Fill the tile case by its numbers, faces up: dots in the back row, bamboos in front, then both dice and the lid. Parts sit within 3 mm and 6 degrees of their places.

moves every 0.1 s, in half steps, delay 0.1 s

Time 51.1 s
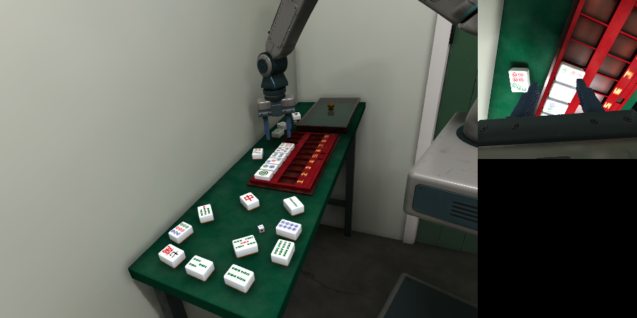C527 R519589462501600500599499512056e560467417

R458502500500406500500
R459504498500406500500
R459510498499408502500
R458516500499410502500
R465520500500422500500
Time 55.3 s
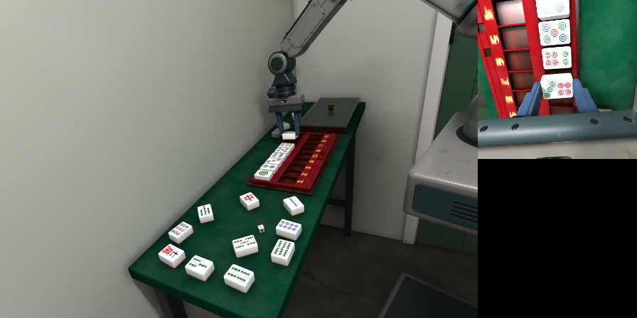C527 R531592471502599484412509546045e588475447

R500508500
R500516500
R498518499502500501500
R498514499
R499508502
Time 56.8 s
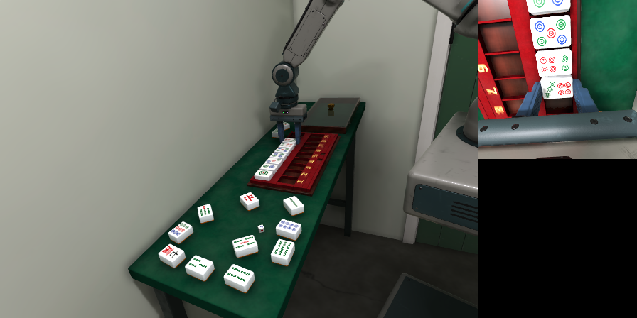C527 R531599471500600500412500547050e582473443

hold
hold
R502498501
R500486500502500501500
R501470498
R499454491
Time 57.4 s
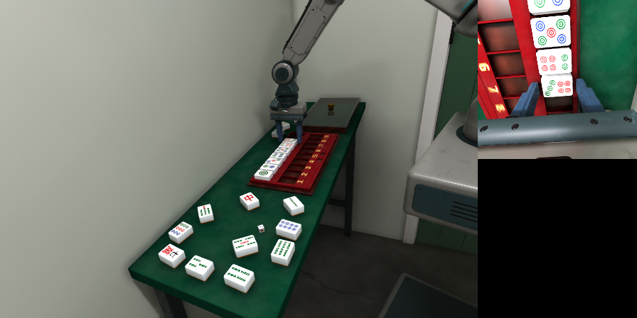C527 R531597471500600501412500547056e583472442

R499450483
R493464456500502500500
R487482425
R482494396500502500500
R479498378500504500500
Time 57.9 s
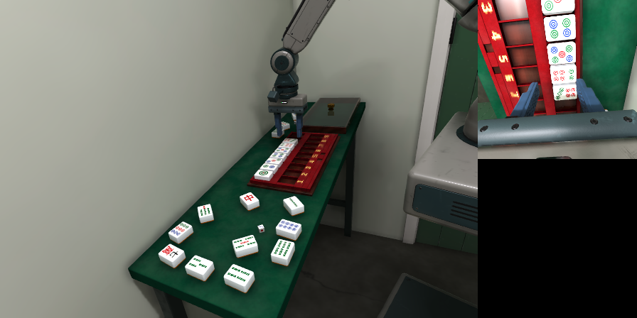C527 R529588456500600501412499548056e582462432

R479500370498504499500
R478500368498504499500
R480500368
R478500368500504500500
R478500368
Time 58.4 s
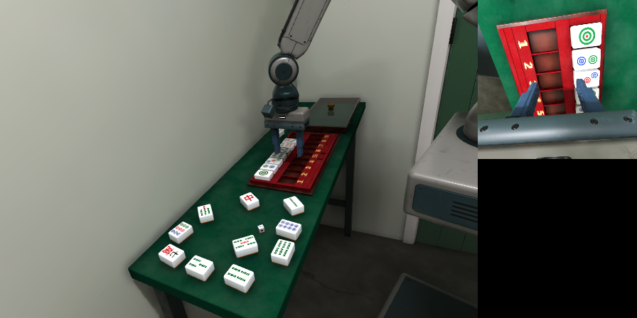C527 R523588421500600501414500551056e572456414

R478500368498504499500e463488422
R480504368
R478508366498504499500
R478514368
R478518372498502501500
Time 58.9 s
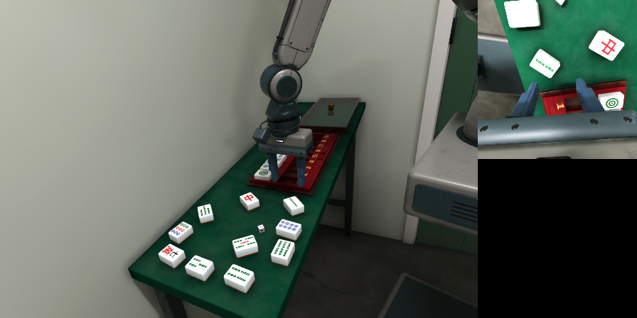C527 R517590386501600500416501554056e562455394

R482522388498502501500
R486522410500502500500
R490518443500502500500
R494512471
R499504491
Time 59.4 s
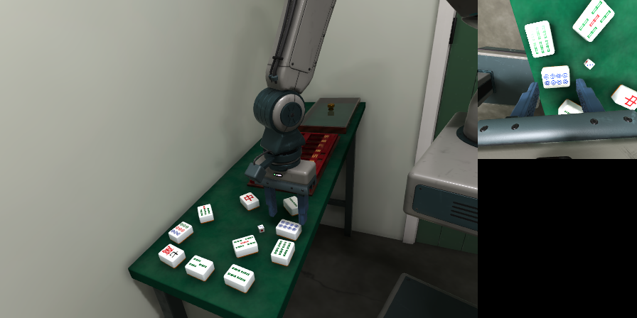C527 R514595365501600500417501555056e555459381

hold
hold
R500510500
R500522500
R500528500
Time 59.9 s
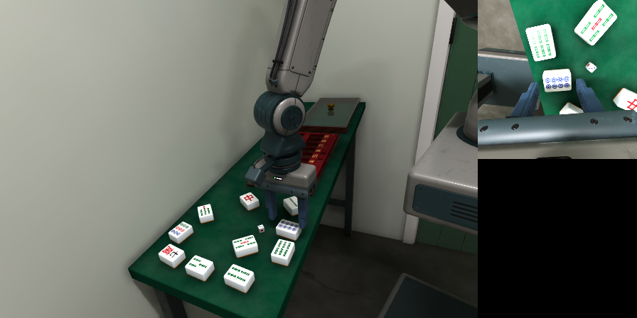C527 R514597365500600500417501555056e553460380

R499526502
R500518500
R500508500500500500484
hold
hold
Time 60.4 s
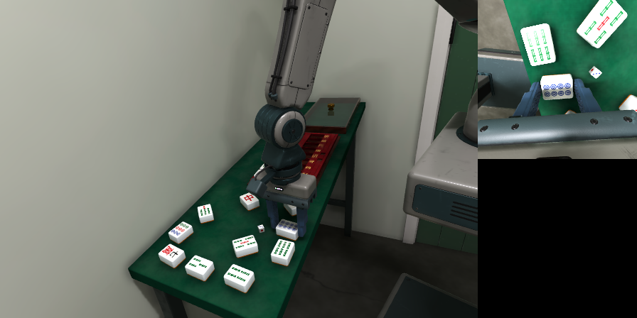C527 R514601365501600500417501555045e551463380

R500500500500500500492
hold
R500498500500500500492
R500494500
R502482501
R501468502
R502446507
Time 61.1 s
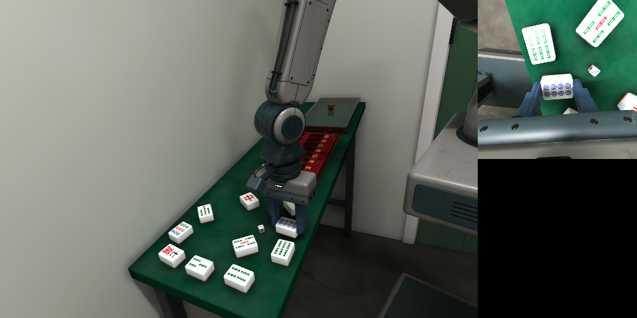C527 R514597365500600500417501555045e553460380

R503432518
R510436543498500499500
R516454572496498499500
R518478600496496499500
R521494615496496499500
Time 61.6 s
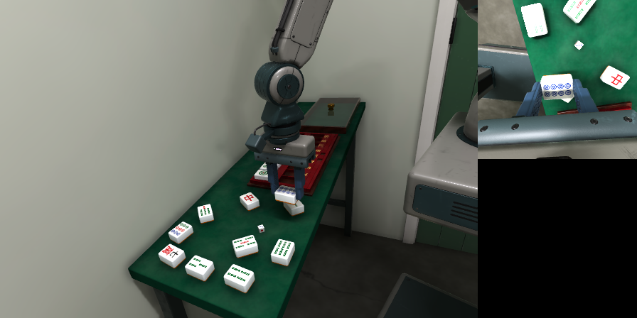C527 R516584376500600498416501554045e563452388

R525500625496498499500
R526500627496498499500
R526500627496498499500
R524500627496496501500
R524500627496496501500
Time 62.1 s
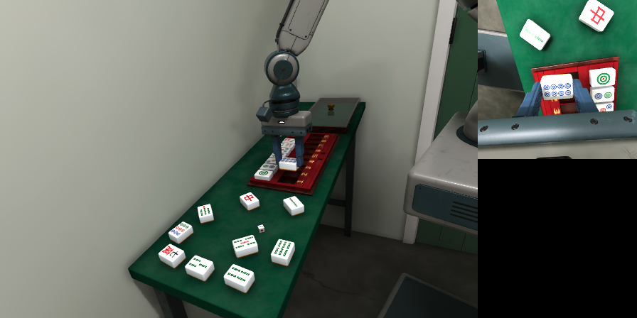C527 R522584409501600494415504552045e572453409

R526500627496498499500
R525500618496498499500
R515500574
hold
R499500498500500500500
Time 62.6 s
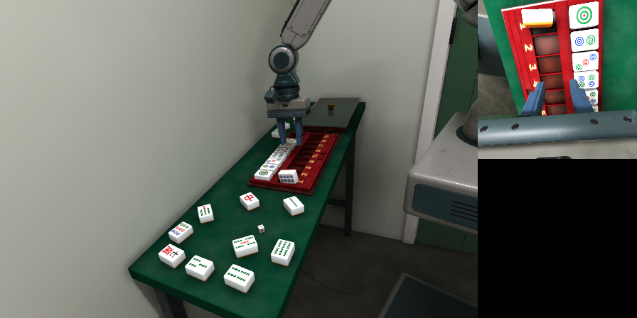C527 R528584436501600490414506550037e582457427

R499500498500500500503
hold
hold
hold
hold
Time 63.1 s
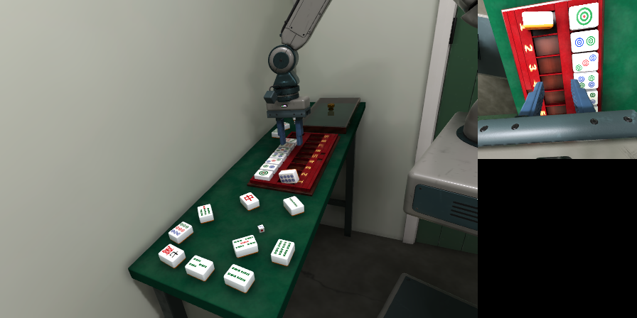C527 R527584436501600490414506550040e582457427

hold
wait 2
R499502496503500497518
R496504486509498492500
R489508467521494479500
R485510447533490466500
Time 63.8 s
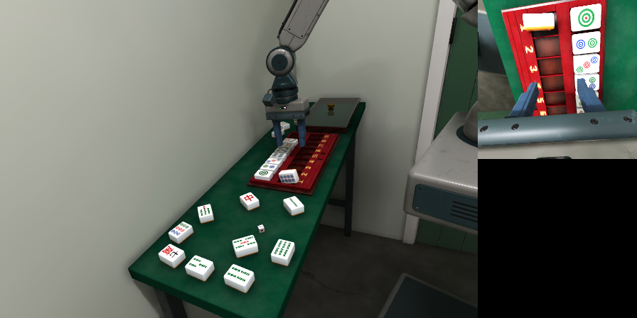C527 R527585433509600497413509549058e575457421

R479510431546486453500e388526393
R477506424552486447500
R478500428550486446500
R480494435544488453500
R487492454531492466500
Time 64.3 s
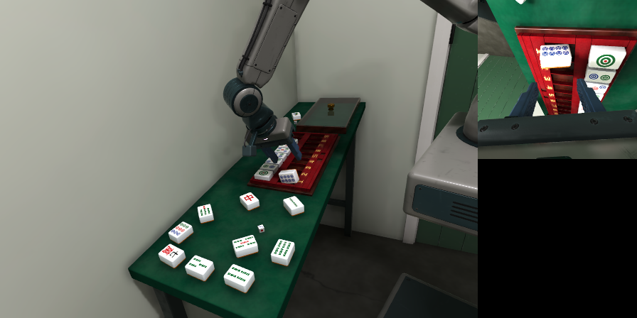C527 R521586414547580538416528546058e548469394

R493492475517496480500
R499494491507498492500
hold
hold
hold
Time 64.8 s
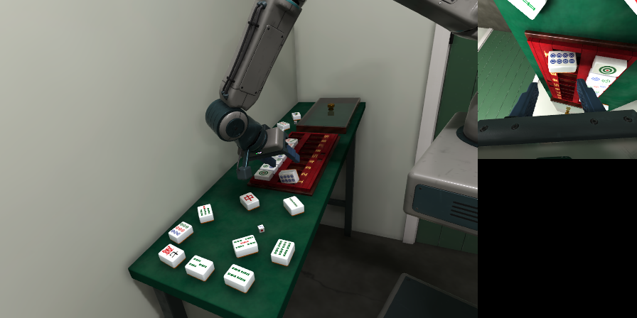C527 R520585411553572545417532546058e544473389

R503504503501502502496
R505506504505504506500
R505510504504506507500
R504516501504506507500
R504526501503504505500
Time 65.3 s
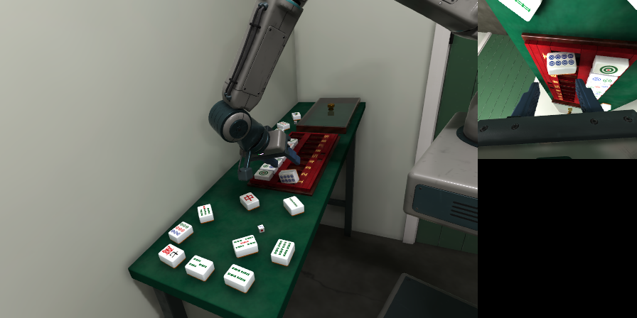C527 R521587412551573545418527550054e544473389

R502534501
R500534500
R500530500
R505530497
R510526495495500496484
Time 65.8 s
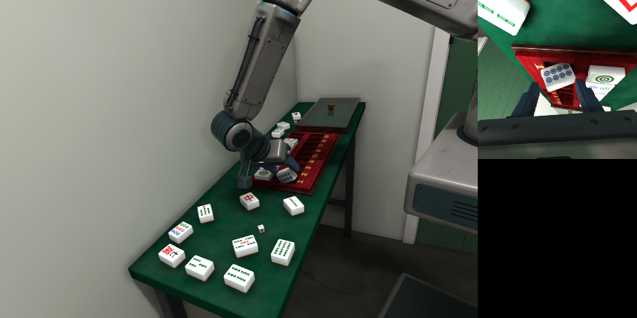C527 R520593412549573547417523551055e541477388

R514520494
hold
hold
hold
hold
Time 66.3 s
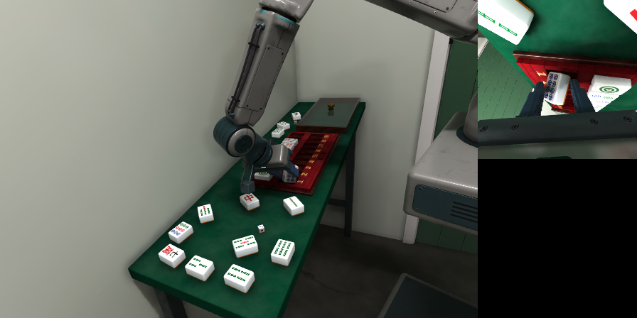C527 R521595411551573545418526550039e541478389

R502496501
R500492500
R500486500
R499478502
R502470501
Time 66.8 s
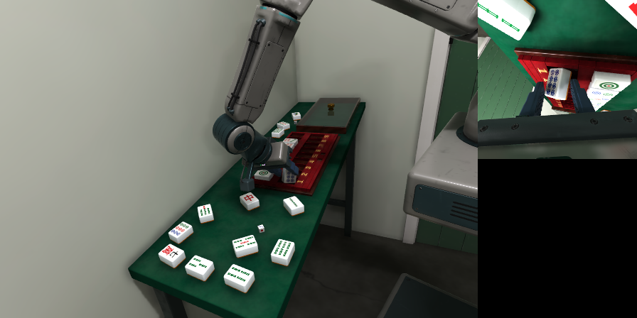C527 R521592412551573545418526550039e542476389

R501466498503504503500
R497470495508508509500
R491482487518520522500
R486492477531536537500
R481496467541550550500
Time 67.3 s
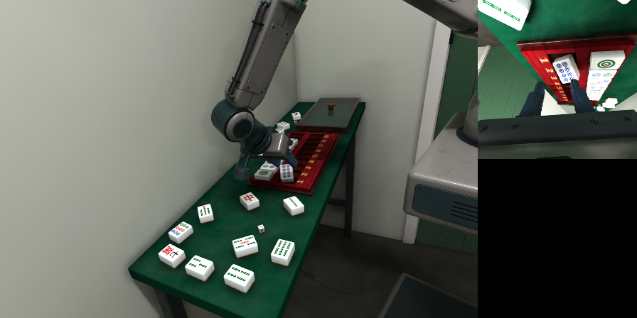C527 R520586409547575548424506565039e545471384

R478498462546558562500
R476500461546562568500
R475500459545564572500
R477500459540566573500
R477498459537566576500
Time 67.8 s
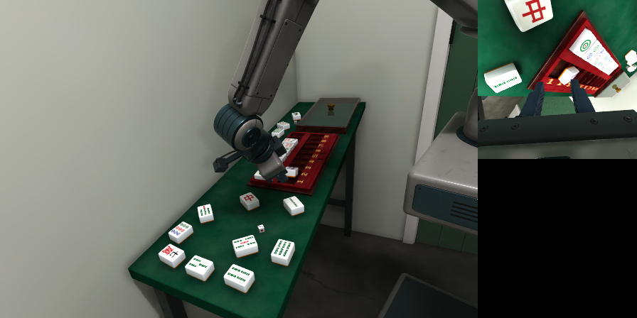C527 R513586399530576558485444582039e547468364

R476498461535566578500
R477500459532564579500
R475504459527564582500
R475510459523564582500
R477516459520562584500
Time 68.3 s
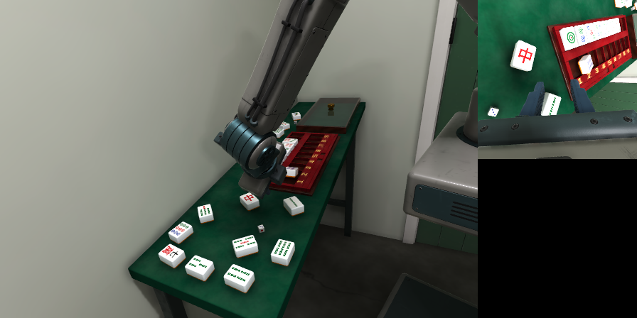C527 R507587388512574567571447546039e551471341

R478522462517560582500
R481522465513550573500
R483522474509540559500
R489518482505526539500
R494514492502514521500
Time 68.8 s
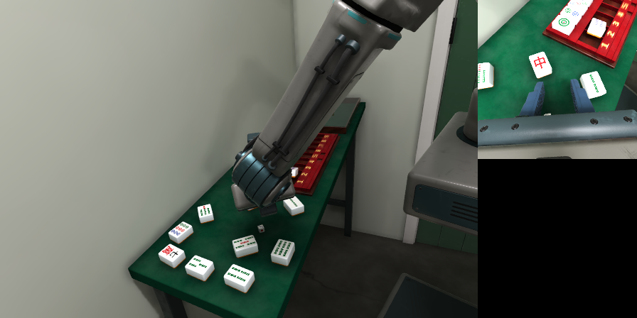C527 R502593380499569573600496506039e555483321

R499518498
R500526500501500502500
R500528500
R500526500
R500522500
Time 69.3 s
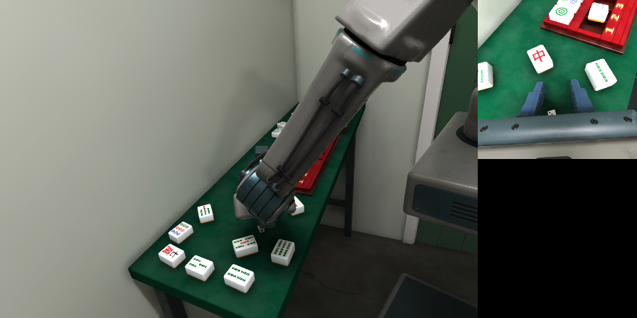C527 R502599380497568573600500504039e554488318

R502520501
R502514501
R500508500
hold
hold
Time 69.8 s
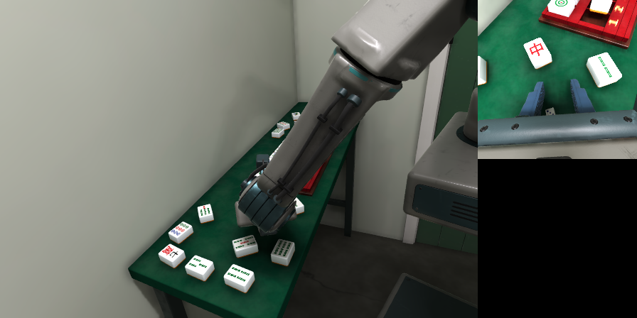C527 R502602380497568573600500504039e553491318

hold
R502482501
R501462502
R503444505497502503500
R503438509493508508517
R511452520485520521500
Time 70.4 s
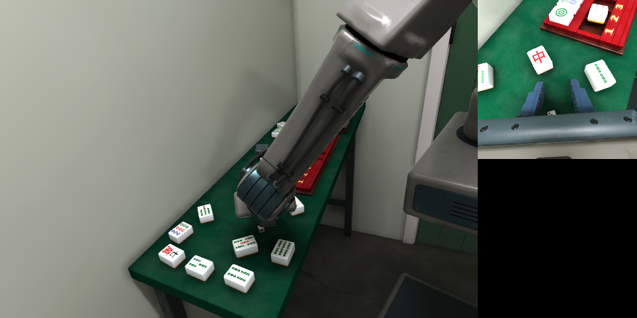C527 R502593380497569572600502503042e557482320

R519476533476532532500
R528492546464546541500
R531498556456558547500
R532500558454566547500
R532500558452570542500
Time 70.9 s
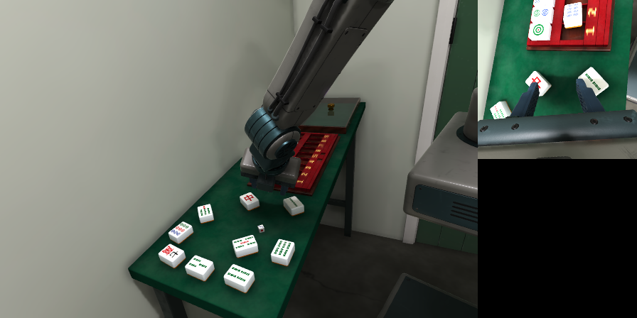C527 R508588391495586551587529460056e558466337

R534498559452572535500
R534498560451574531500
R532498558449576524500e517458664
R532498558449578518500e522474653
R532502558448578511500e527488646
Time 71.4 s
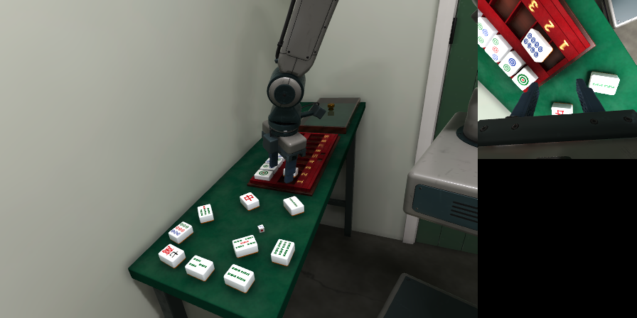C527 R517588407490598515530517406056e560453377

R533504556448574507500e527500638
R527506550453564502500e521510611
R522508538463552499500e513516581
R514508523476534497500e504514549
R507504512486518498500
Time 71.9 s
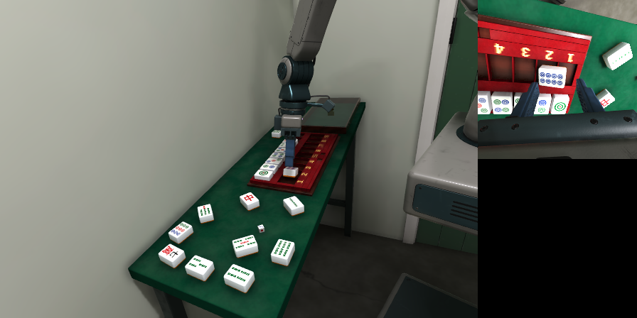C527 R524590419486597482471479407056e565455403

R501502502494506498500
R502502501
hold
hold
R499510498499500498500
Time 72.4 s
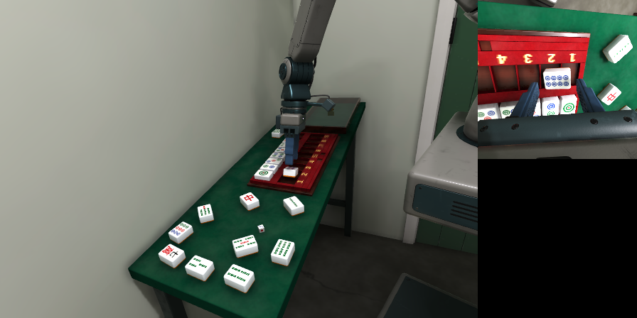C527 R525590420486597479467475409056e565455404

R497522495495500496500
R495528494
R495528494
R497518495
R499510498500500500483
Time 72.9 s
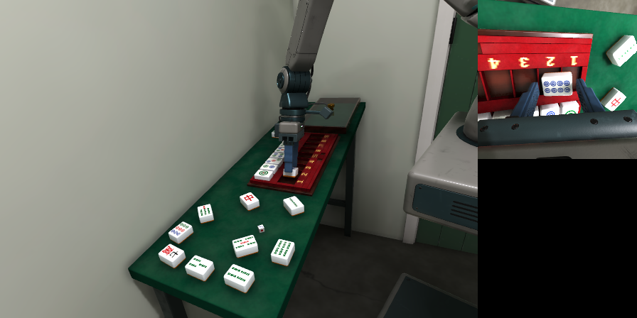C527 R524596419487596477467474409056e561460406

R500502500
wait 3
R500498500500500500490
R500494500
R500484500
R502472501
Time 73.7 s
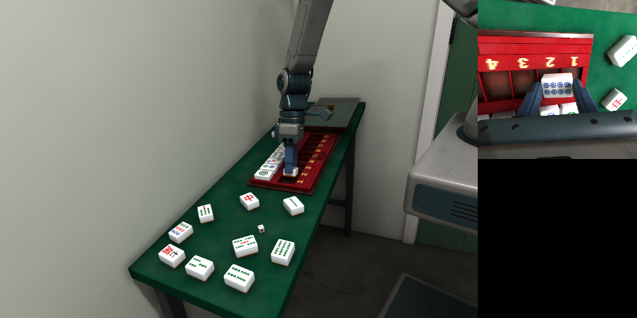C527 R524596419487596477467474409045e561459406

R502458507502496501500
R503452518504488501500
R510462543507472504500
R514480571508454507500
R520494600512436510500
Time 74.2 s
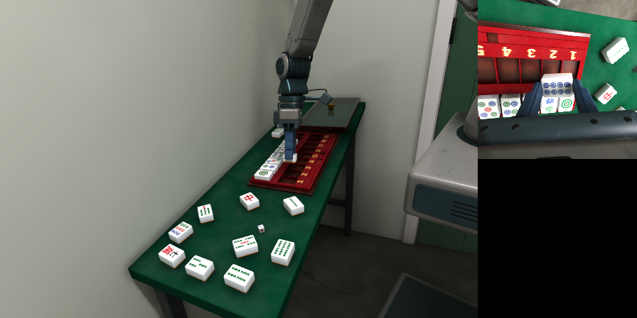C527 R525586425488597479481477405045e567455405

R523500618515424513500
R527502625517418513500
R528504628517416512500
R526510627516416509500
R523516624514418508500
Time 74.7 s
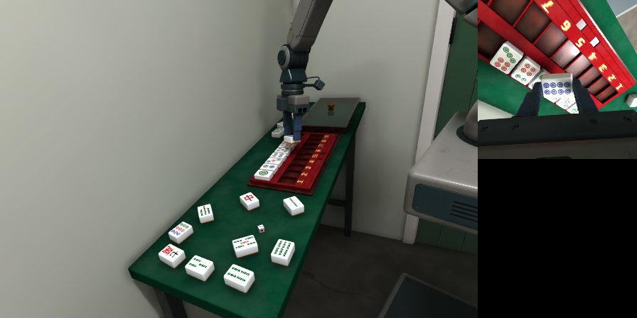C527 R531586457491598485551491414045e572461423

R521520609512428508500
R517520587511442505500
R511514553508462502500
R504510526504480501500
R503506509
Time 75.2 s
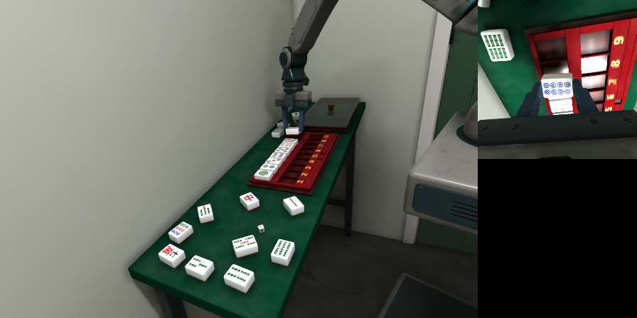C527 R536591479493599489587501451045e576469435

R501502502
hold
hold
hold
R500508500499500502500
R498516499497500503500
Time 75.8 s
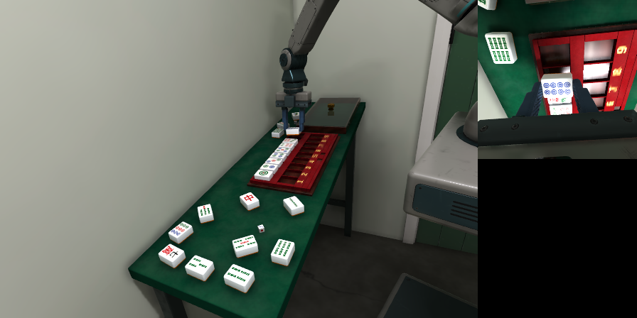C527 R536592480493599489588501452045e576470435

R500518500
R500514500
R498510501
R496506505
R499506504504498501500
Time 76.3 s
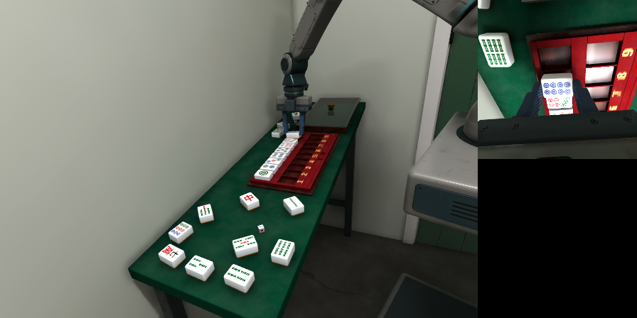C527 R536595480492599488588502452045e575473438

R500508500510498501500
R499514498520500504500
R499514496524500503500
R501508498518500503500
hold
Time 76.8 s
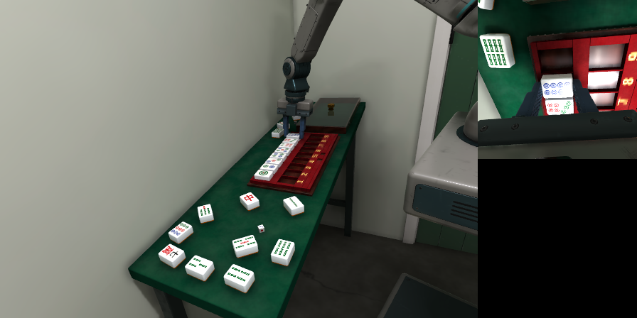C527 R536598480490600500588509453045e574470435

R500500500
hold
R500500500500500500511
hold
R500500500
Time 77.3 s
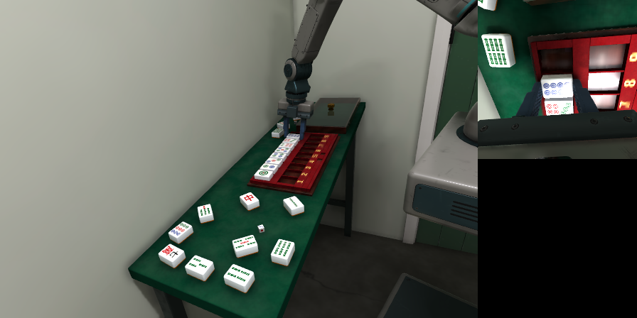C527 R536598480490599503588510453056e574470434

hold
R500498500
R500484500
R500470500
R497456495500498500500
R490450484500494500500
